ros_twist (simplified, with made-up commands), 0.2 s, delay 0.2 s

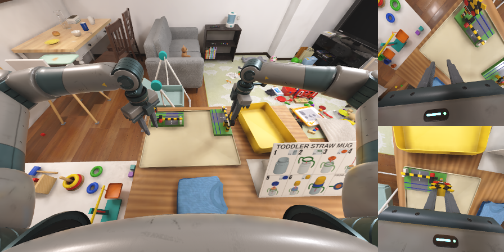R 588 -252 175, 0 0 -100, -100 -1 0, 23. L 463 158 240, 0 0 -100, 81 -58 0, 39. Camera 130 -2 694, 60 -1 -80, -2 -100 0

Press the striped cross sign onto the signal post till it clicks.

right_twist: {linear: {x: -0.002, y: 0.000, z: -0.017}, angular: {x: -0.04, y: 0.04, z: 0.00}}
right_gripper: {position: 0.000}
left_twist: {linear: {x: -0.002, y: 0.001, z: 0.001}, angular: {x: 0.00, y: 0.00, z: 0.00}}
left_gripper: {position: 0.039}
